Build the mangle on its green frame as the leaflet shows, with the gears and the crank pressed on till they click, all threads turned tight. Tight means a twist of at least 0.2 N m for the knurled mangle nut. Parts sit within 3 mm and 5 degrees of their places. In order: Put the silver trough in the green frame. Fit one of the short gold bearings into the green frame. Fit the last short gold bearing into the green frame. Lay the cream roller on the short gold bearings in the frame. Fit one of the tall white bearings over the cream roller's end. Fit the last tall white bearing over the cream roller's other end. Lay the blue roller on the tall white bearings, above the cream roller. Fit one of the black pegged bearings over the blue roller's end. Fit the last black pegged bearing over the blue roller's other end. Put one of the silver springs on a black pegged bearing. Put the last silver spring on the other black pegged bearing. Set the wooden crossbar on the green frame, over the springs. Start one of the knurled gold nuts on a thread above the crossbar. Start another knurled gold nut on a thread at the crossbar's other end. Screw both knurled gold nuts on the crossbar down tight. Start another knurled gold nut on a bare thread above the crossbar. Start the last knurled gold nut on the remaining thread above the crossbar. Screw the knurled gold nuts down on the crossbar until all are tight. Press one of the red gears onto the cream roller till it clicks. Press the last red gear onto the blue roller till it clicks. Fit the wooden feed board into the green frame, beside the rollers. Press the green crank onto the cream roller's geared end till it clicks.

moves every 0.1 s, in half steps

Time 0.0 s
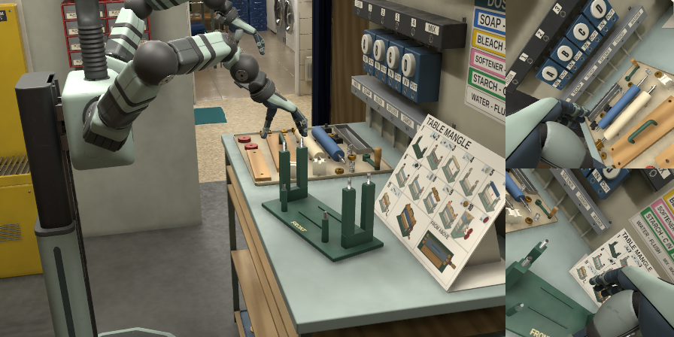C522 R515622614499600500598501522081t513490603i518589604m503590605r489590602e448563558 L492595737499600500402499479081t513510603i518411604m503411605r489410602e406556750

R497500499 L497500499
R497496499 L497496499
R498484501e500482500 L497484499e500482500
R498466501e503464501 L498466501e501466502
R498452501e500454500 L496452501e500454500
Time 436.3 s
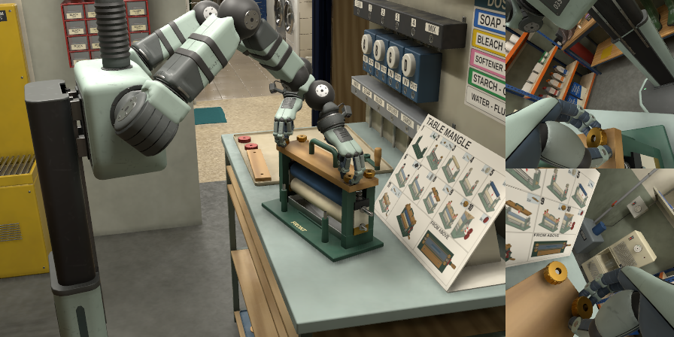C522 R551636573500600499553500415022t512521604i520557606m505556605r491537546e491543571 L516636639501600495544504590021t515477605i521444605m505443606r491464547e467556667

Rt500498500i500502500m500502500 Lt499502500i500498500m500498500
Rt500494500i500506500m500507500r500499502 Lt499506500i500494500m500494500r500501502
Rt500494500i500506500m500509500r500499504 Lt498510500i499491500m500493500r500501504
Rm500506500r500499504 Lt497510500i499494500m500496500r500502505
Rr501499505 Lt497508500i499498500r500501505
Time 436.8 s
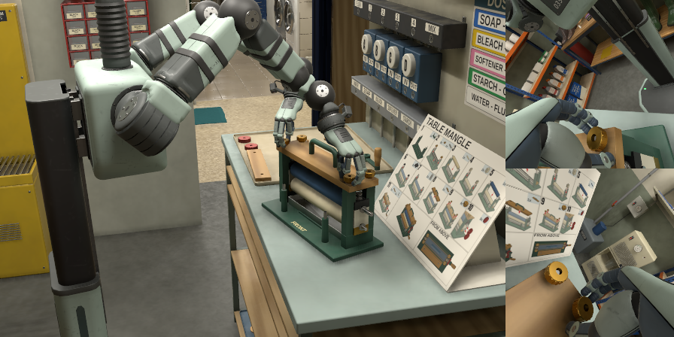C522 R552636573500600499553500415036t512515604i520563606m505564605r491535550e491543571 L516636639500600496543504590038t513486605i520436606m505436606r491466551e467556667

Rr501499504 Lr500501504
R497502499500498500500m500499500r500499504 L497502499500496500500
R497502499500488500500r500499503 L497502499500464500500r500500502
R497500499500474500500 L498502501500424500500t500499500
R496500499500466500500 L496500501498400501500
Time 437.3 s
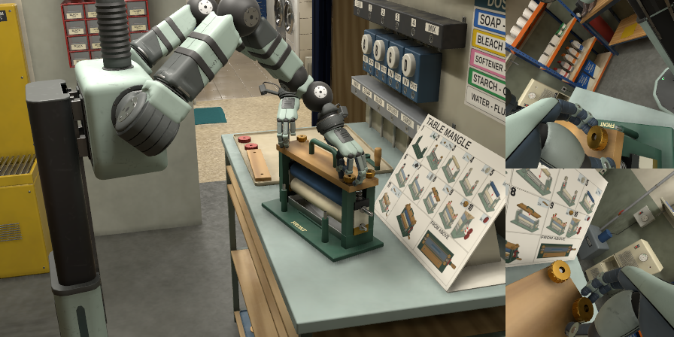C522 R552636573499600499561500421036t512515604i520563606m505564605r492534555e491542570 L517636639501600497518503598041t511489604i520436606m505436606r491466555e463552669

R496500499500464500500 L494500502498394501500t501497500
R497500499500466500500 L496500499500392500500t501497500
R499502496500466500500 L499500498500396500500t501497500e454462512
R499502496502476499500 L501498497499430498500
L500500500499472498500
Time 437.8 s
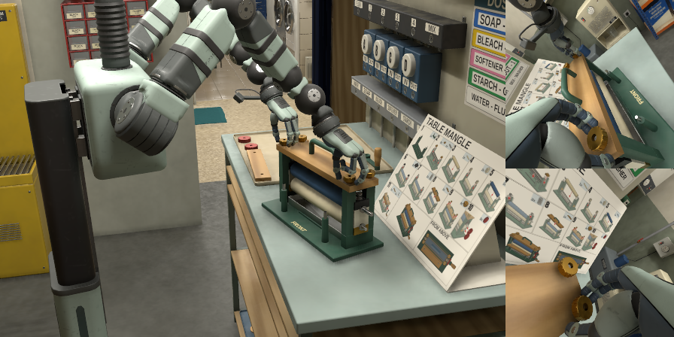C522 R551636573500600500582500443036t512515604i520563606m505563605r492534555e489537566 L516636639503600499433503574037t512485605i520436606m505436606r491466555e450542674

hold
L500502500500500500500
hold
hold
hold
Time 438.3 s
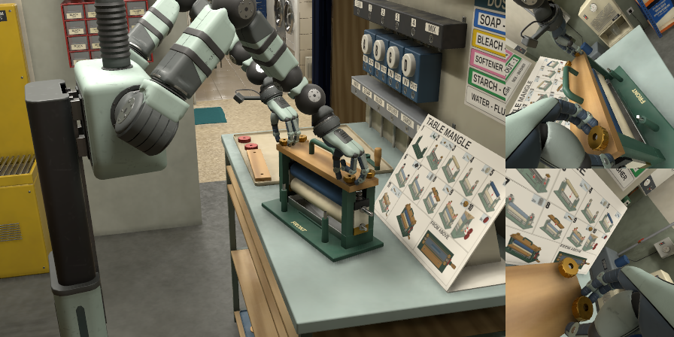C522 R551636573500600500582500443036t512515604i520563606m505563605r492534555e489537565 L516636639503600499433503574037t512485605i520436606m505436606r491466555e450541674

L497500497
R499500496 L496500495
hold
hold
L497500499
hold
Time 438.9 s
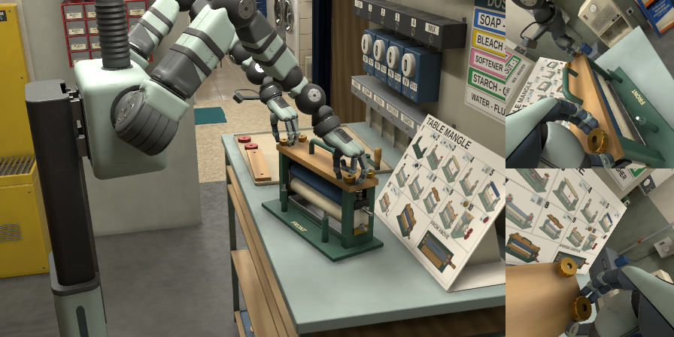C522 R551636572500600500582500443036t512515604i520563606m505563605r492534555e489537565 L516636639503600499433503574037t512485605i520436606m505436606r491466555e450541674

Rt500502500i500497500m500498500 Lt500498500i500503500m500503500
Rt500505500i500494500m500495500 Lt500495500i500506500m500506500
hold
Rt500504500i500494500m501495500 Lt500495500i500506500m500506500
Rt500504500i500494500m501495500 Lt500496500i500506500m500506500
Rt500504500i500494500m500495500 Lt500496500i500506500m500506500
